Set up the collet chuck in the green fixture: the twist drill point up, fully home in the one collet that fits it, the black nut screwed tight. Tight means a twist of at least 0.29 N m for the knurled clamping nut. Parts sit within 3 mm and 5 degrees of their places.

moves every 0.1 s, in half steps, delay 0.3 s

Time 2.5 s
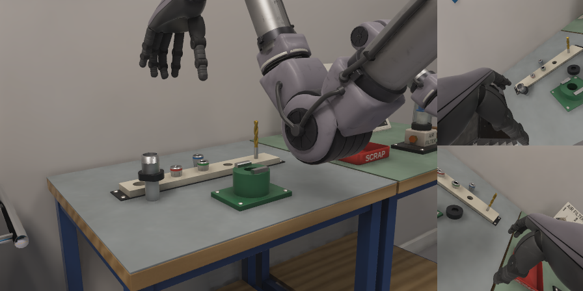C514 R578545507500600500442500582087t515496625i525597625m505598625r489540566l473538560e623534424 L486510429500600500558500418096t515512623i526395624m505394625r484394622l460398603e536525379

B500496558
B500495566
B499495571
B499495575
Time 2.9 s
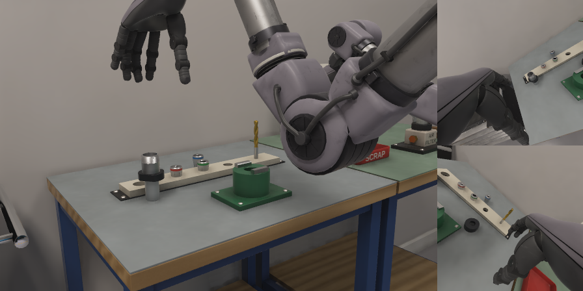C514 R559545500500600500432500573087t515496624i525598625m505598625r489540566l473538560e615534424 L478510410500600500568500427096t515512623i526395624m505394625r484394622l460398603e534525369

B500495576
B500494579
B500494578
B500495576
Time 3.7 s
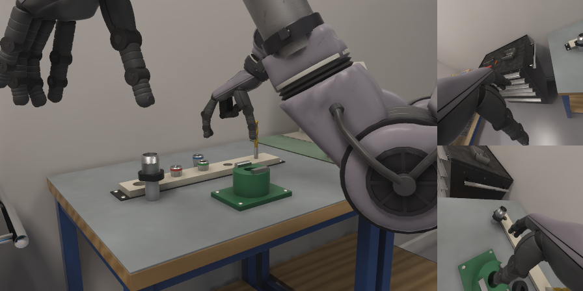C514 R504545460500600500406500535087t515496624i525598625m505598625r489540566l473538560e588534417 L471510344500600501594500465096t515512623i526395624m505394625r484394622l460398603e540526332

B500497546
B500497537
B500498526
B500499516
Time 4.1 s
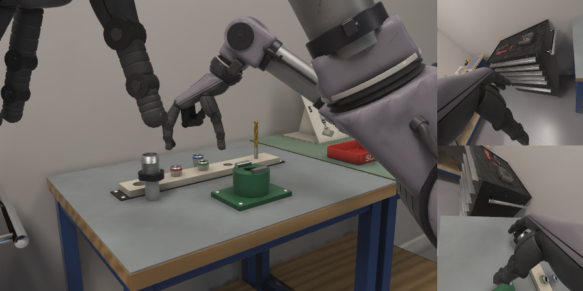C514 R488545438500600500402500518087t515496624i525598625m505598625r489540566l473538560e578534410 L477510317500600500598500482096t515512623i526395624m505394625r484394622l460398603e547526318

hold
hold
R499498504500502500500i500499500 B500500500
R490496519500508500500t500504500i500496500m500496500
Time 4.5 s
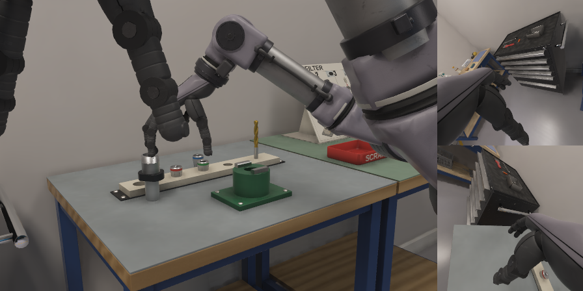C514 R483545428500600500401500511087t515496624i525598625m505598625r489540566l473538560e574534406 L480510307500600500599500489096t515512623i526395624m505394625r484394622l460398603e551526312

R477494539500516500500t500507500i499492500m500493500
R462496569500528500500t500510500i499490500m500490500
R451502589500536500500t500511500i499495500m500489500
R446510598500540500500t500504500i500495500m500495500
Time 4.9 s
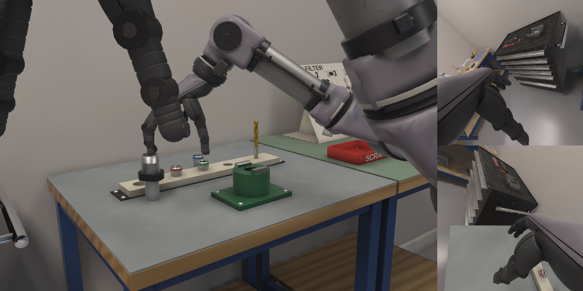C514 R482544430500600500401500513085t515496624i525596625m505597625r489540566l473538560e573534408 L480510307500600500599500489096t515512623i526395624m505394625r484394622l460398603e551525312

R448514595502538502500t500504500i500496500m500496500
R455514586502536502500t500503500i500497500
R463514571500530502500t500511499i500495500m500495499r500500498l500500498
R472514550500522502500t500501500i500499500m500499500r500499500l500499500
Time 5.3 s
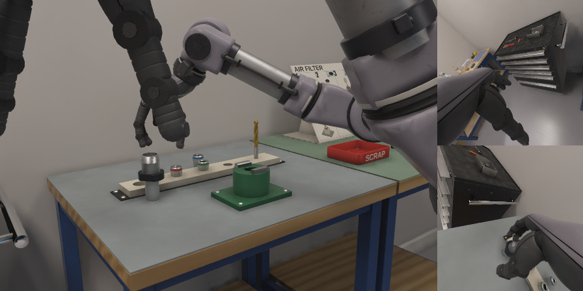C514 R471545450501600499409501540063t515508625i524586625m505585625r489540566l473538560e566528419 L480510308500600500599500489096t515512623i526395624m505394625r484394622l460398603e551525312

R482512531502514502500r500500501
R492506513r500500501l500500501
Rm500501500
R500500500
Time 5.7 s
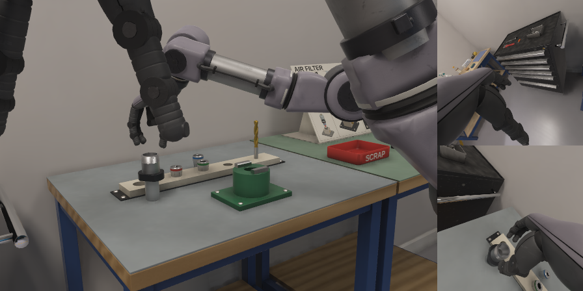C514 R463548464500600499418501558054t515513624i524582625m505582625r489540565l473537559e559520427 L480510308500600500599500489096t515512623i526395624m505394625r484394622l460398603e551525312

hold
R500504500t500502500i500498500m500498500
R498518500t500505500i500495500m500495500
R498534500
R500540500t500505500i500495500m500495500
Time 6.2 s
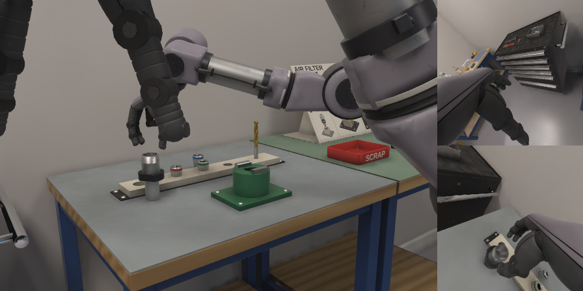C514 R463549465500600500419500559058t515510625i524583625m505584625r489540566l473538560e558519428 L480510308500600500599500489096t515512623i526395624m505394625r484394622l460398603e551525312

R500540500t500504500i500495500m500495500
R500532500t500504500i500495500m500495500
R500524500t500504500i500495500m500495500
R500512500t500504500i500495500m500495500
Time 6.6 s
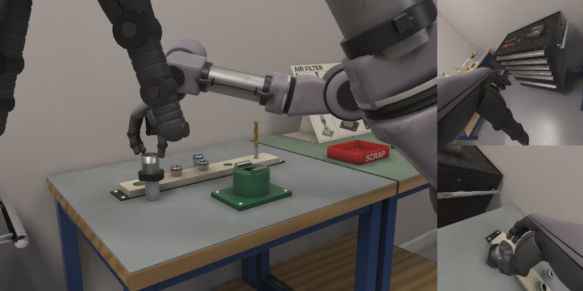C514 R462555465500600500419500559049t515515625i523578625m505579625r489540566l473538560e559520428 L480510308500600500599500489096t515512623i526395624m505394625r484394622l460398603e551525312

R500504500t500504500i500495500m500495500
Rt500504500i500501500m500495500
Rt500501500i500499500m500499500
Rt501513497i499493498m500495498r500500499l500500499
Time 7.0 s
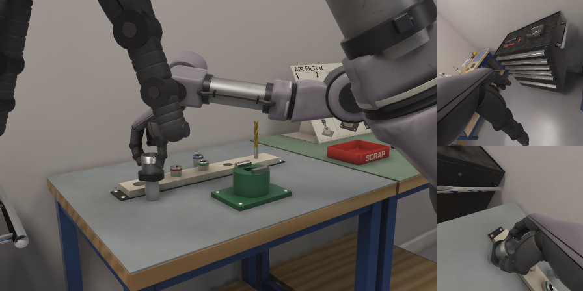C514 R462560465500600500419500559038t515520625i523573625m505572625r489540566l473538560e560521428 L480510308500600500599500489096t515512623i526395624m505394625r484394622l460398603e551525312

Rt502522494i499488497m500490496r500500497l500500497
Rt502522494
Rt502522494i499488497m500489496r500500497
Rr500500497l500500498
Rl500500498
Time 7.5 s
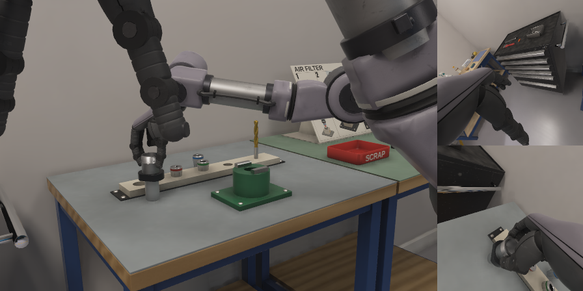C514 R462560465500600500419500559033t515523624i523571625m505570625r489540564l473538558e560521427 L480510308500600500599500489096t515512623i526395624m505394625r484394622l460398603e551525312

Rr500500497l500500498
R500498500r500501497l500500498
R502492500
R510472499500492500500r500501498l500501498
R524448501500480500500t503524493i499486497m500488496r500501498l500501498
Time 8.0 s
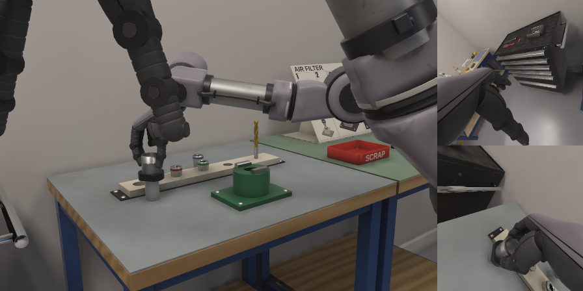C514 R462560465500600500419500559032t515523624i523571625m505570625r489540560l473538555e560521428 L480510308500600500599500489096t515512623i526395624m505394625r484394622l460398603e551525312

R557426507500468500500t503527491i499485496m500487495
R592416507500456500500t503530490i499483496m500485495r500501499l500501499
R613424504500450500500r500501499l500501499
R619434503500450500500
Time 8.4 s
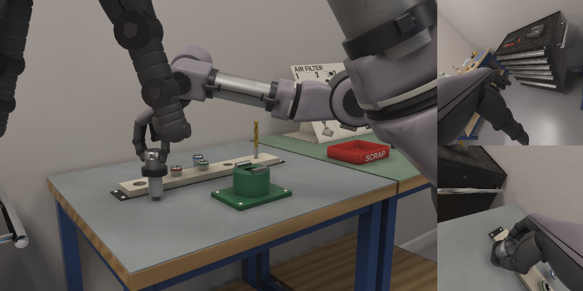C514 R465556465500600500415500553032t515523624i523571625m505570625r488541557l473538553e562523429 L481510307500600500599500489096t515512623i526395624m505394625r484394622l460398603e551525312

R624444504498450500500l500501499
R624456504498450498500
R615474503500454498500
R603490501498458498500
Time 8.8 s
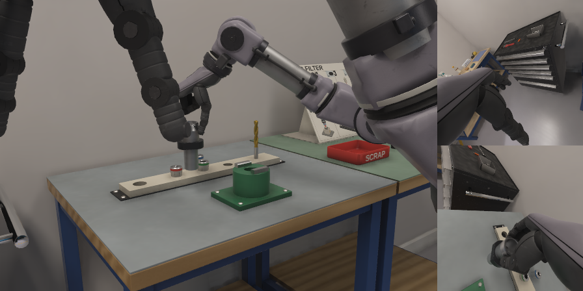C514 R488541465499600501402499521032t515523624i523570626m505569625r488543556l472539551e579533442 L481510307500600500599500489096t515512623i526395624m505394625r484394622l460398603e551525312

R572508499498468498500
R536518499498480498500
R510512497496490501500
hold
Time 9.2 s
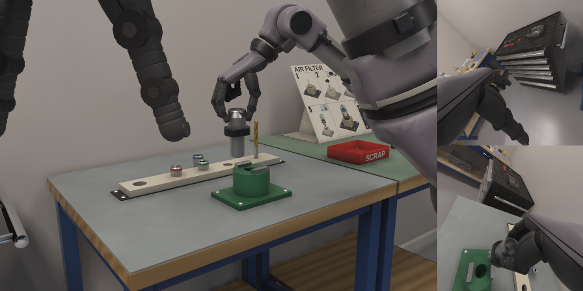C514 R514536466499600501401500487032t514523624i523570626m505569625r488543556l472540551e608529471 L480510307500600500599500489096t515512623i526395624m505394625r484394622l460398603e551525312

hold
hold
hold
hold
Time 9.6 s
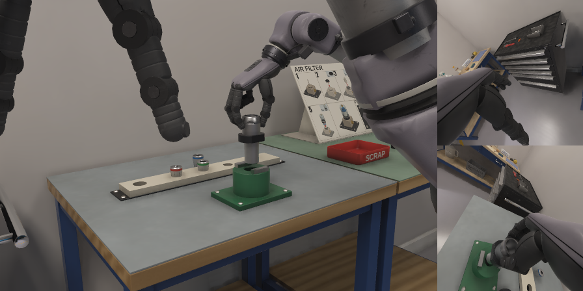C514 R519540466500600500403500477032t514523624i523570626m505569625r488543556l472540551e617523479 L480510307500600500599500489096t515512623i526395624m505394625r484394622l460398603e551525312

R498494502t505530489
hold
hold
R498496502
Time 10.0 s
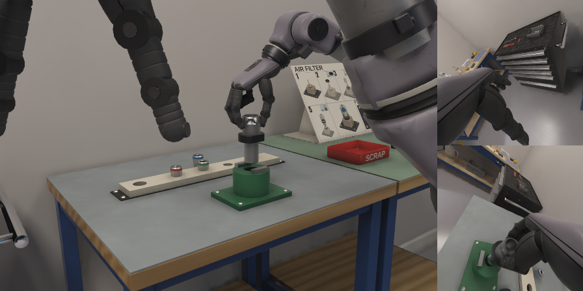C514 R518540466500600500403500478032t514523624i523570626m505569625r488543556l472540551e617523479 L480510307500600500599500489096t515512623i526395624m505394625r484394622l460398603e551525312

hold
hold
R500504502500496500500
R500514502500494502500t502530490
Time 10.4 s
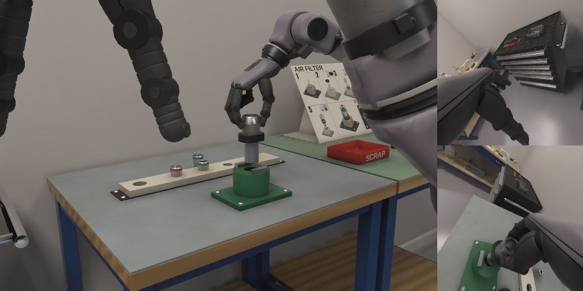C514 R518540466500600500403500478032t516523624i523571626m505569625r488543556l472540551e617523479 L481510307500600500599500489096t515512623i526395624m505394625r484394622l460398603e551525312

R500520502500496502500
R500522502
R498528500
R498536500
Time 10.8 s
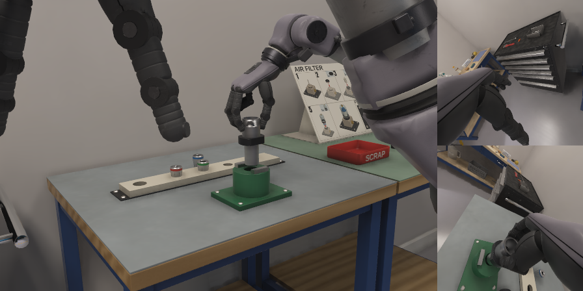C514 R518542466499600500403499475032t516523624i523571626m505569625r488543556l472540551e618523479 L480510307500600500599500489096t515512623i526395624m505394625r484394622l460398603e551525312

R500538500
R500536502
R498526502
R498516502
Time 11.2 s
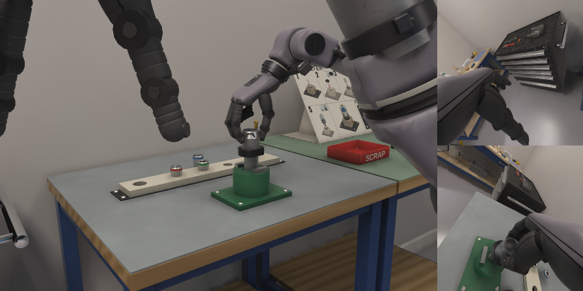C514 R518549466499600500403499475032t515523624i523571626m505569625r488543556l472540551e619527475 L480510307500600500599500489096t515512623i526395624m505394625r484394622l460398603e551525312

R500506500
hold
R498498502
hold
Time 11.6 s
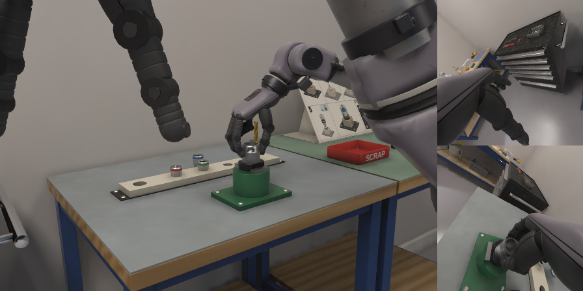C514 R518556466499600500403499475032t515523624i523571626m505569625r488543556l472540551e620530471 L480510307500600500599500489096t515512623i526395624m505394625r484394622l460398603e551525312

R498502502t503523494i499487497m500489496
Rt501508499i500496499m500496499
R500500502t499500500i500501500m500501500
R500500502t499500500
Ri500501500m500501500
Rt500500499i500501500m500501500
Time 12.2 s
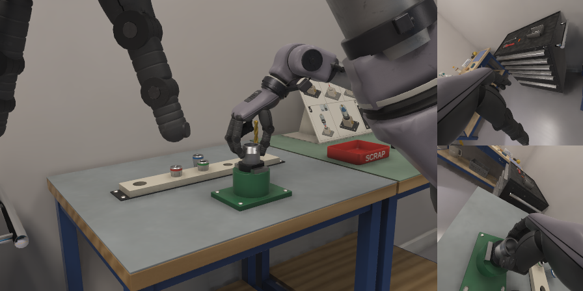C514 R518556466499600500403499475033t516522624i523571626m505569625r488543556l472540551e620530471 L480510307500600500599500489096t515512623i526395624m505394625r484394622l460398603e551525312

R500494500t500498499i500503500m500503500
R500472502t500494500i501506500m500506500r500499503l500499502
R493452511500502500500m500506500r500498506l500499504
R472462548500516500500t500497501i500502500r500497507l500499504
R451488587500530500500r500499506l500499505
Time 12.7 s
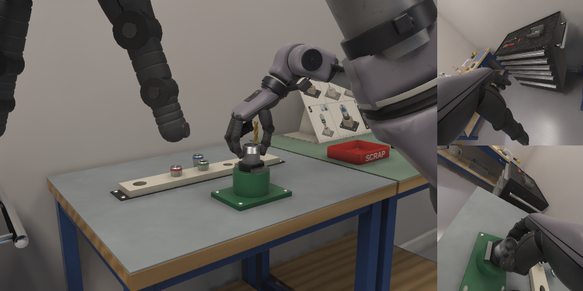C514 R518556466499600500403499475037t515520624i523574626m505571626r488543556l472540551e620530471 L480510308500600500599500489096t515512623i526395624m505394625r484394622l460398603e551525312

R439504605500536500500t500501500r500500504l500499504
R437512607500536500500r500500503l500499504
R435520609500538500500
R439524607502538500500
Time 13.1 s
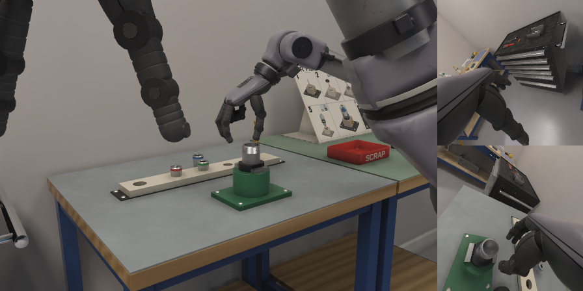C514 R512549477499600500401499486047t515515625i523578626m505577626r489540563l473539555e614526476 L480510308500600500599500489096t515512623i526395624m505394625r484394622l460398603e551525312

R439528607502538500500
R440534600502536500500
R447540587504534499500
R458542570504528499500
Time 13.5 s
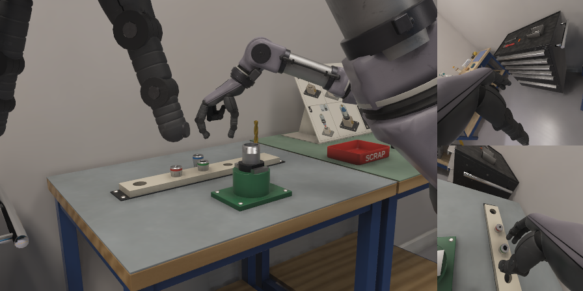C514 R499553500500600499401500514046t515516624i523577626m505577626r489540566l473538559e597524472 L480510308500600500599500489096t515512623i526395624m505394625r484394622l460398603e551525312

R474542546504522499500
R485536524504514499500
R495522509
R498508500502502502500
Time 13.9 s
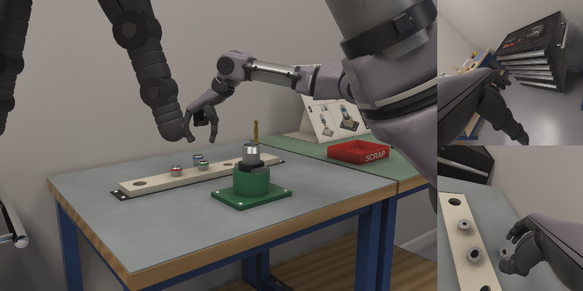C514 R487560520500600499407501538046t515516624i523577626m505577626r489540566l473538559e577516467 L480510308500600500599500489096t515512623i526395624m505394625r484394622l460398603e551525312

R500502500
hold
hold
hold
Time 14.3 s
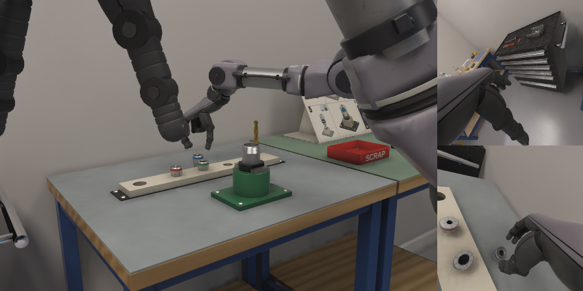C514 R485565523500600500410501543046t515516624i523577626m505577626r489540566l473538559e572514465 L480510307500600500599500489096t515512623i526395624m505394625r484394622l460398603e551525312

R500516500t500504500i500496500m500496500
R500532500t500505500i499494500m500494500
R500534500t500505500i499494500
R500530500t500504500i499494500m500494500
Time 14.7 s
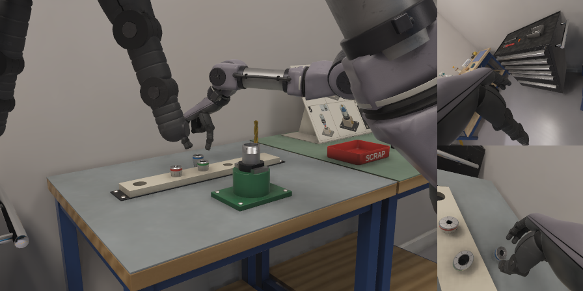C514 R485566523500600500410500544046t515516624i523577626m505577626r489540566l473538559e573514465 L480510308500600500599500489096t515512623i526395624m505394625r484394622l460398603e551525312

R500516500t500504500i499493500m500494500
R500506498t500504500i499493500m500494500
Rt500505500i500498500m500494500
R500500500t500505500i500500499m500494500
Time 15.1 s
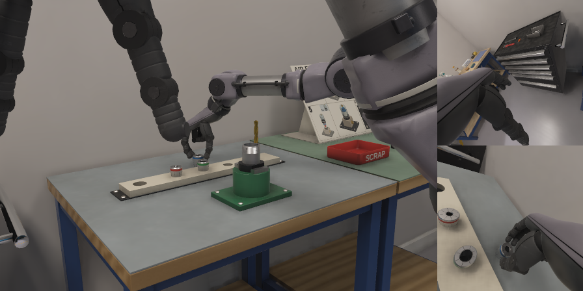C514 R486573523500600500410500544033t515522624i522570626m505570626r489540566l473538559e571514464 L480510308500600500599500489096t515512623i526395624m505394625r484394622l460398603e551525312

Rt500500499m500494500
Rt500504499i500495499m500498499
Rt501511497i499492498m500495497r500500498l500500499
Rt501515497i499491499r500500497l500500497
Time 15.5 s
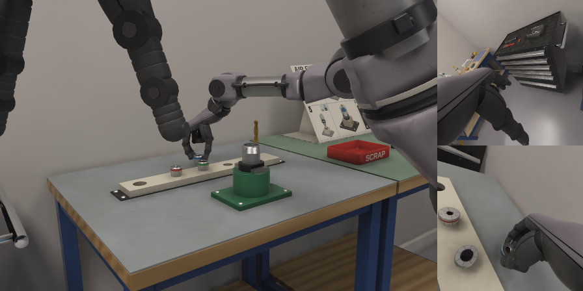C514 R485573523500600500410500544026t515525625i522567626m505564626r489540566l473538559e571514464 L480510308500600500599500489096t515512623i526395624m505394625r484394622l460398603e551525312

Ri499493499
Rm500495498r500500497
R502486498r500500497l500500498
R507460489i499492498l500500498
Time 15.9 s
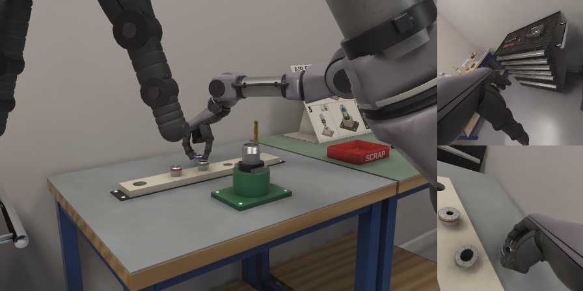C514 R485573523500600500410500544024t515525624i522565626m505563625r489540564l473538557e571514464 L480510308500600500599500489096t515512623i526395624m505394625r484394622l460398603e551525312

R515436474r500500497l500500498
R530426450t502514497l500501498
R541422428t502516496i499490497m500493497r500501497l500501498
R551428413t502518495l500501498
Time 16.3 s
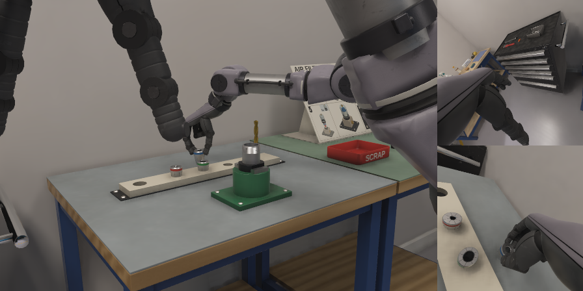C514 R486567521500600500410500544024t514526624i522565626m505563625r489540561l473538555e574516464 L480510308500600500599500489096t515512623i526395624m505394625r484394622l460398603e551525312

R555432406i499489497r500501498l500501498
R560436398r500501499
R561444393498500498500r500501499l500501499
R561452391
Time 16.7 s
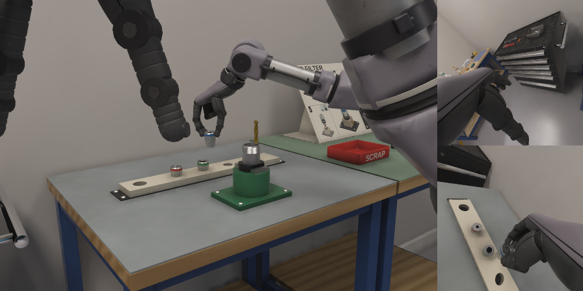C514 R496551505499600501410499544023t514526624i522565626m505563625r488541557l473539552e589525466 L480510308500600500599500489096t515512623i526395624m505394625r484394622l460398603e551525312

R561460393
R558474402
R548492417
R531510444
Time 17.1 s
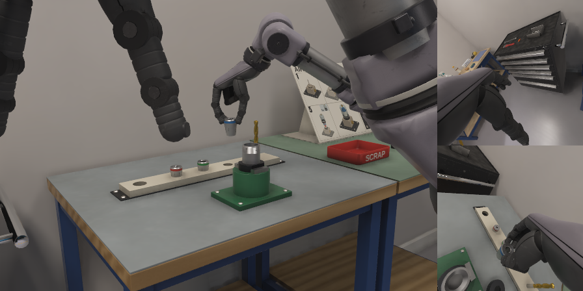C514 R509539482499600501410499544023t514526624i522565626m505563625r488542556l472540551e601532464 L480510308500600500599500489096t515512623i526395624m505394625r484394622l460398603e551525312

R516520470
R507514489
hold
hold
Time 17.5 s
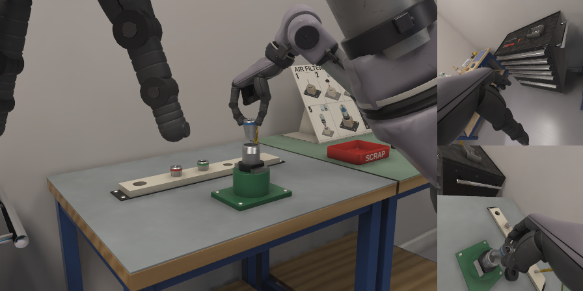C514 R518539467499600500410499544023t514526624i522565626m505563625r488542556l472540551e604540452 L480510307500600500599500489096t515512623i526395624m505394625r484394622l460398603e551525312

R498510502493500505500
R499522504487500510500
R501532504491500507500
R500534500
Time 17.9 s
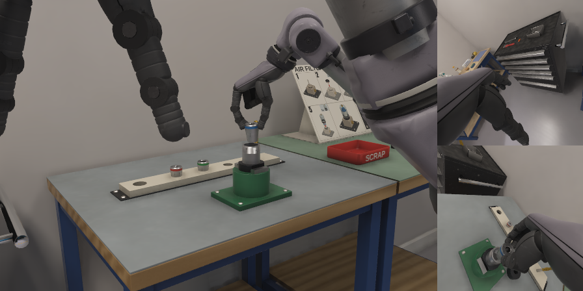C514 R518541466499600499410500544023t514526624i522565626m505563625r488542556l472540551e605541449 L480510307500600500599500489096t515512623i526395624m505394625r484394622l460398603e551525312

R498528498
R500520500
R500510502
hold
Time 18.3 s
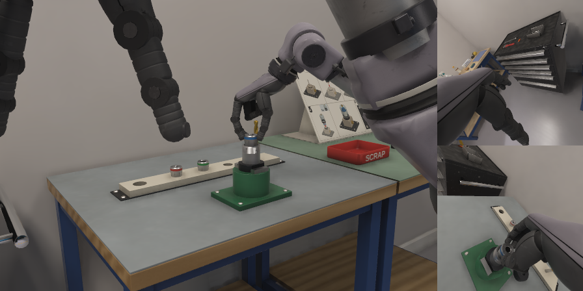C514 R518547466495600494410499544023t514526624i522565626m505563625r488542556l472540551e612541453 L480510307500600500599500489096t515512623i526395624m505394625r484394622l460398603e551525312

hold
Rt502513497i499492497m500496499r500501500
Rt501505499i500497499m500498499
Rt500499500i500501500m500501500r500499500
R502498502r500499500
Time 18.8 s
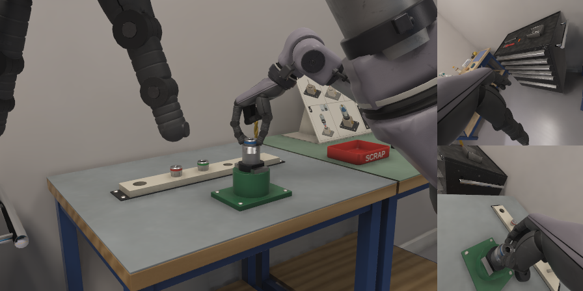C514 R518549466495600494410498544023t514526624i522565626m505562625r488542556l472540551e614541452 L480510308500600500599500489096t515512623i526395624m505394625r484394622l460398603e551525312

R504490514500496500500i500501500m500502500
R508484531502492500500t500500499i500501500
R514500563504484498500t500498500i500503500m500503500
R521524586504476498500t500494500i501508500m500508501r500499503l500499502
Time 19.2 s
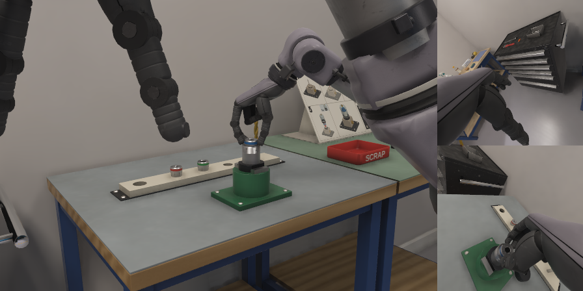C514 R518549466495600494410498544026t515523625i522566626m505563625r488542556l472540551e614541453 L480510307500600500599500489096t515512623i526395624m505394625r484394622l460398603e551525312

R526546597503472496500t500491501i501510500m500511501r500499505l500498505
R525558589504474498500t500490500i501511499m500513500r500499505l501498506
R517564568504476499500t500489500i501510500m500512500r500499506l500499505
R512562549504480499500t500489500i501510500m500512500r500500505l500500503
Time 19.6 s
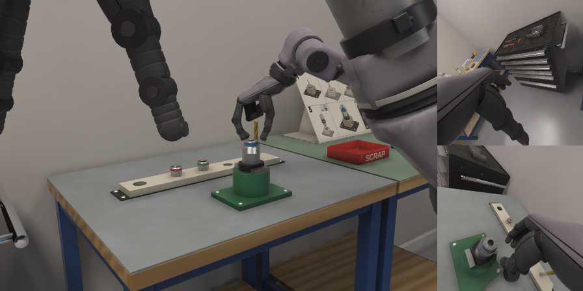C514 R521550479498600496406499533032t515522624i522569626m505567625r488541557l472540551e624528474 L480510307500600500599500489096t515512623i526395624m505394625r484394622l460398603e551525312

R508554529502486500500t500493500r500500504l500500502
R504540514502490500500t500498500m500504500
R501520504
hold
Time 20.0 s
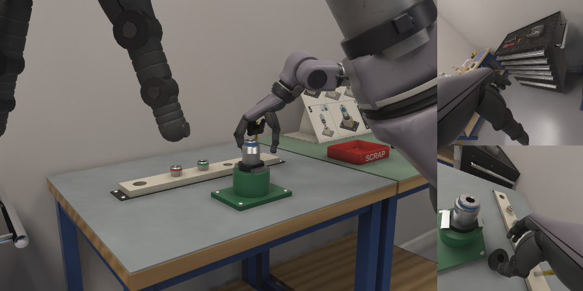C514 R525563494500600499401500515059t514509625i524583626m505583625r489540564l473538558e631515485 L480510308500600500599500489096t515512623i526395624m505394625r484394622l460398603e551525312

hold
hold
hold
hold
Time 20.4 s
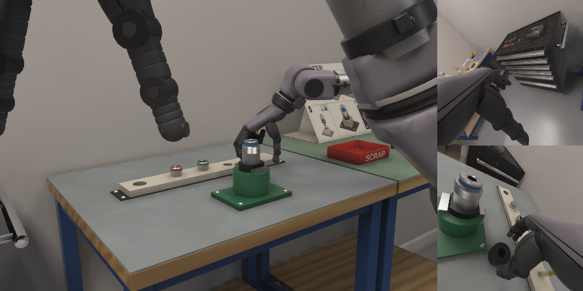C514 R526568496500600500401500511065t515507625i524586626m505587625r489540566l473538559e631517483 L480510308500600500599500489096t515512623i526395624m505394625r484394622l460398603e551525312

hold
R502500500
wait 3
R500518498t500503500i500498500m500497500
R500538498t500505500i500496500m500495500
R500542498m500495500
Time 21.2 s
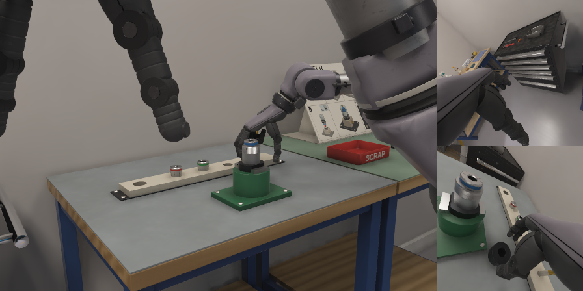C514 R526568496500600500401500511065t515507625i524586626m505587625r489540566l473538559e631517484 L480510308500600500599500489096t515512623i526395624m505394625r484394622l460398603e551525312

R500536500t500504500i500496500m500495500
R500520502t500504500i500496500m500495500
Ri500496500m500495500
Rt500504500i500495500m500495500
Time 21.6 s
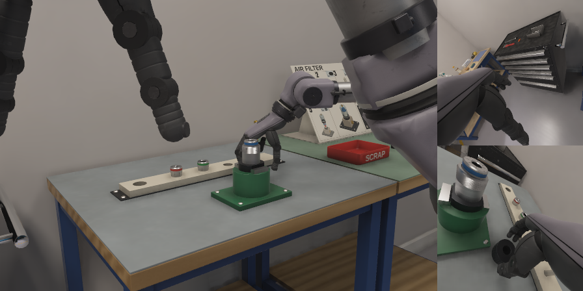C514 R526574496500600500401500511059t515510625i524584626m505583625r489540566l473538559e630522479 L480510307500600500599500489096t515512623i526395624m505394625r484394622l460398603e551525312

Rt500504500i500495500m500499500
Rt500504500i499494500
Rt501502499i500498499m500498499
Rt501509499i500495499m500494499r500500498l500500499
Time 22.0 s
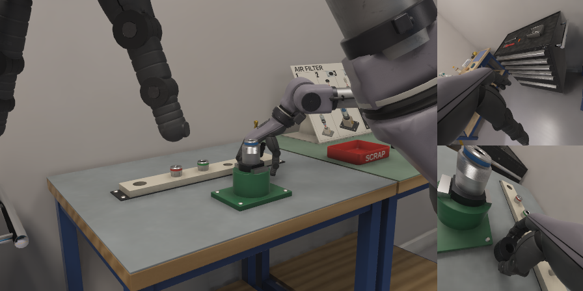C514 R526577496500600500401500511048t515515625i523579626m505577625r489540566l473538559e630524478 L480510308500600500599500489096t515512623i526395624m505394625r484394622l460398603e551525312

Rt501516497i499492498m500492498r500500497l500500497
Rt501518497i499491499m500492498
R500498500t501518497i499490499m500491498r500500497
R500492500500498500500r500500497l500500498
R500470500500494500500l500500498
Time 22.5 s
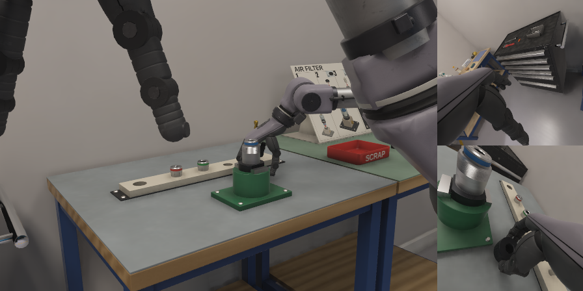C514 R526577496500600500401500511045t515516624i523576625m505576625r489540564l473538558e630524478 L480510308500600500599500489096t515512623i526395624m505394625r484394622l460398603e551525312

R498442498500488500500r500500497l500500498
R495410493500480500500t502518497l500501498
R494386481500474500500
R491382463500470500500r500501498l500501498
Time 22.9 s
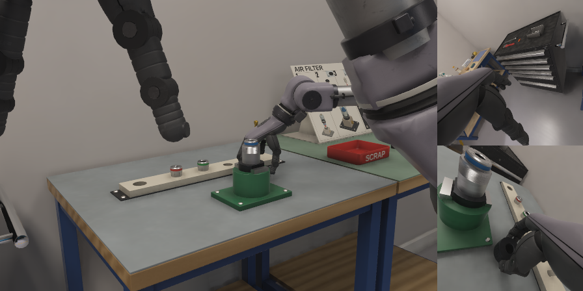C514 R526575496500600500400500509044t514516624i523576626m505575625r489540561l473538555e630522480 L480510307500600500599500489096t515512623i526395624m505394625r484394622l460398603e551525312

R487388445498468500500
R480406426498470500500
R476424410498470500500r500501499l500501499
R476464406498472498500
